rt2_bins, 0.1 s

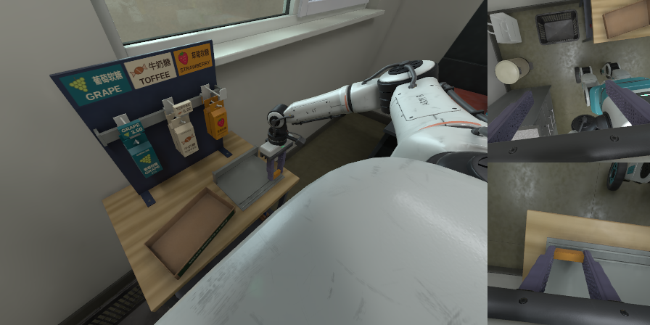R 388 -481 42, -10 0 -99, 3 100 0, 48. L 257 270 626, 0 0 -100, 0 -100 0, 128. Base. Head -44 47. Camera 128 -55 620, 50 -47 -73, -69 -72 0

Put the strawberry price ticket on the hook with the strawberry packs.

0 128 129 141 128 128 128 163 128 128 128 128 128 128 0 128 128 128 128 128
